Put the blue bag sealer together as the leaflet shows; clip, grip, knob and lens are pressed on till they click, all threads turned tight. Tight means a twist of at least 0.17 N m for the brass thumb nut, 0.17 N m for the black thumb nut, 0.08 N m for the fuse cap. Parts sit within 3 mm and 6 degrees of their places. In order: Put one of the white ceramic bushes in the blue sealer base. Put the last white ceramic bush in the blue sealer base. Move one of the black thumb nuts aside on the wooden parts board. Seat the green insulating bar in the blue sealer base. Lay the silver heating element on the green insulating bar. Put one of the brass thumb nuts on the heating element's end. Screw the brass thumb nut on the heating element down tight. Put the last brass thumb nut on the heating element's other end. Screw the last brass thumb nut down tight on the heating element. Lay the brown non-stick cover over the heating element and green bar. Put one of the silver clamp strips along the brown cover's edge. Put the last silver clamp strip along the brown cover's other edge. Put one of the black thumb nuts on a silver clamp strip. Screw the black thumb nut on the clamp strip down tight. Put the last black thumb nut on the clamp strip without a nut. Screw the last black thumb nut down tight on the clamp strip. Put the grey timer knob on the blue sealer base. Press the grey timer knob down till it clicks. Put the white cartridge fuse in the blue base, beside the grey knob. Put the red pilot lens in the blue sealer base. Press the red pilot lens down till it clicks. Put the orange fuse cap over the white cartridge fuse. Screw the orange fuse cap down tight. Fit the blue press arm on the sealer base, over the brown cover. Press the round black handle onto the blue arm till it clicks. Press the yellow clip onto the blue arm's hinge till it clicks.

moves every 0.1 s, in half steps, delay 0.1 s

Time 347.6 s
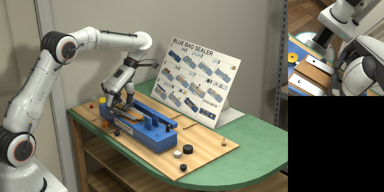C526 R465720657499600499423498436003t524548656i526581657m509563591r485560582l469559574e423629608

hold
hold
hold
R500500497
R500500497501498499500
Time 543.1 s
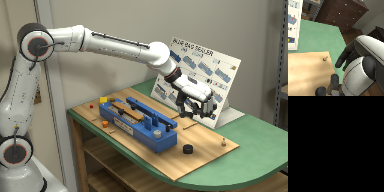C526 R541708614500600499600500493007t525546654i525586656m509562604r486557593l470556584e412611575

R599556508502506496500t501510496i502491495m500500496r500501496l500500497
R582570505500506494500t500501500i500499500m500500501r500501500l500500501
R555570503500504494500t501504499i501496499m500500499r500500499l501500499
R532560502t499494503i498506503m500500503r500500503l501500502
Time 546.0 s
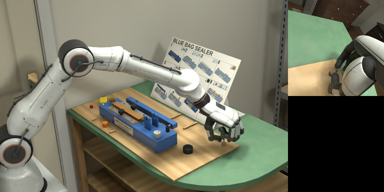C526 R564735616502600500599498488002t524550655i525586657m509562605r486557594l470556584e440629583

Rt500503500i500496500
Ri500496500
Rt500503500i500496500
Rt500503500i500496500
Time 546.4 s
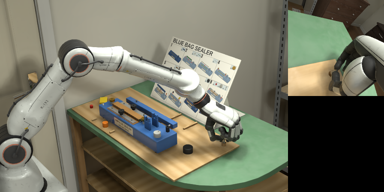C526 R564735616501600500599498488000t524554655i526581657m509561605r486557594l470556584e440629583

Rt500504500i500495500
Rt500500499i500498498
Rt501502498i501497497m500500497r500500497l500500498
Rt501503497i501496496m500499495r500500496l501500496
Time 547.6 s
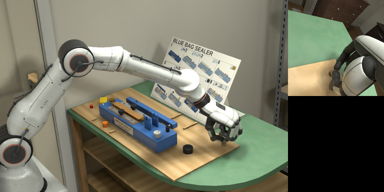C526 R564734616501600500599498488000t524555654i526579656m509561593r486558583l470558575e440629583

R497472500
R494454500m500502498r499502498
R480438502500498500500
R460430505500496500500m500502498r500502498l500501499
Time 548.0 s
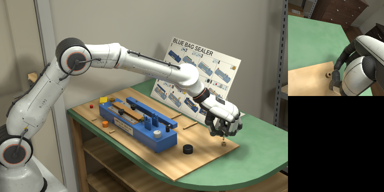C526 R562726616502600500599498488000t524555654i526579656m509563590r486560580l469559573e436626582

R435428507500496500500
R409436509500494500500
R394454510500492503500
R387472511500492503500
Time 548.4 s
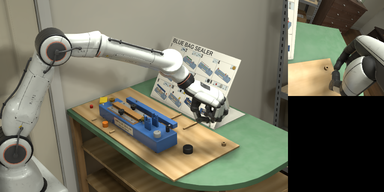C526 R548713618503600500600497492000t524555654i526579656m509564589r486561579l469560572e424617579

R384488511500492503500
R385496510500492503500
R395500509498492504500
R409500509498492504500
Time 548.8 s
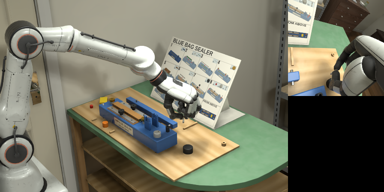C526 R520711620503600500600497498000t524555654i526579656m509564589r486561579l469560572e400608572

R435502507
R460504502501496504500
R480506500
R494512500500500503500
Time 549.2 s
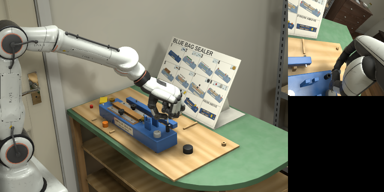C526 R511711621502600500600498501000t524555654i526579656m509564589r486561579l469560572e394606569

R497512500
hold
R499500499
hold
hold
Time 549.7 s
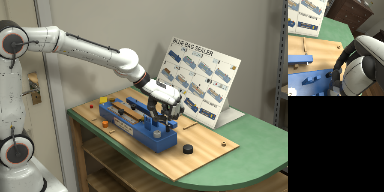C526 R510713621502600500600498501000t524555654i526579656m509564589r486561579l469560572e395606570

hold
hold
hold
R500500497
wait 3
R499500499
hold
R497500500
hold
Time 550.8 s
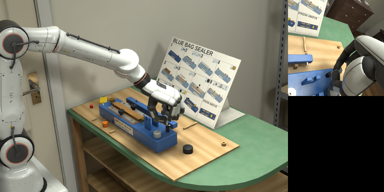C526 R511713621501600500600499501000t524555654i526579656m509564589r486561579l469560572e395606570

R499500499
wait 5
R499502499
R499504499
hold
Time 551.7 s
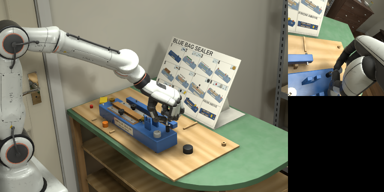C526 R510714621501600500600499501000t524555654i526579656m509564589r486561579l469560572e395606570

hold
hold
R499502499
R499506499
hold
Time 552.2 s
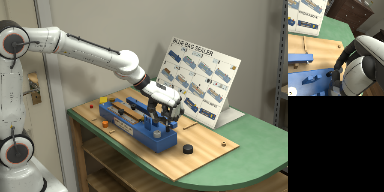C526 R510715621501600500600499501000t524556654i526579656m509564589r486561579l469560572e395606570

hold
hold
R499496499
R499492499
hold
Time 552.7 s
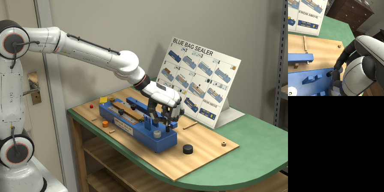C526 R510715621501600500600499501000t524556654i526579656m509564589r486561579l469560572e395606570

R500496500
hold
hold
R500500497
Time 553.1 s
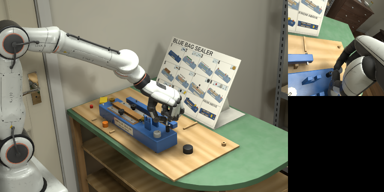C526 R510714621501600500600499501000t524556654i526579656m509564589r486561579l469560572e395606570

hold
R500500497
hold
hold
R499504499
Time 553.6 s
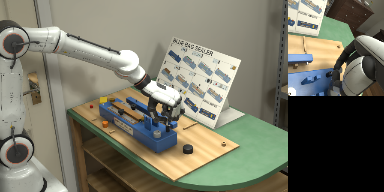C526 R511714621501600500600499501000t524556654i526579656m509564589r486561579l469560572e395606570

R499508499
hold
hold
hold
R499496499
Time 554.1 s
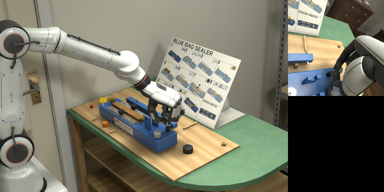C526 R511715621501600500600499501000t524556653i526579656m509564589r486561579l469560572e395606570

R499492499
hold
R500496500
hold
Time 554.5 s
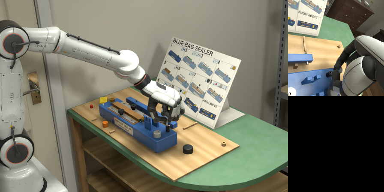C526 R511714621501600500600499501000t524556654i526579656m509564589r486561579l469560572e395606570

hold
hold
R499502501
hold
hold
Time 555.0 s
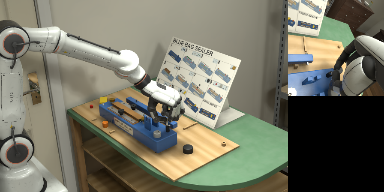C526 R511715621501600500600499501000t524556654i526579656m509564589r486561579l469560572e395606570

hold
R499502499t502504498i500497499
R499504499
hold
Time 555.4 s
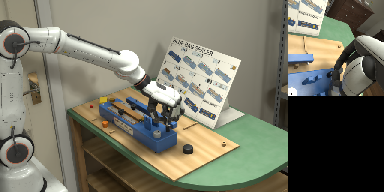C526 R511715621501600500600499501000t525556653i526579657m509564589r486561579l469560572e395606570

hold
R499496499
R499492499
hold
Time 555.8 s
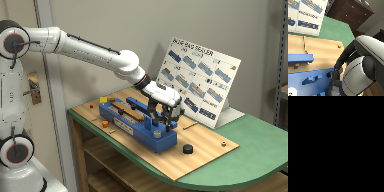C526 R510714621501600500600499501000t526556653i526579657m509564589r486561579l469560572e395606570

hold
R499498499t500502500i500497499m500499501r500500501l501499501
Rt499501500i500498499m500499504r500499503l501499503
R499498499500500497500m500499505r500499504l501498504
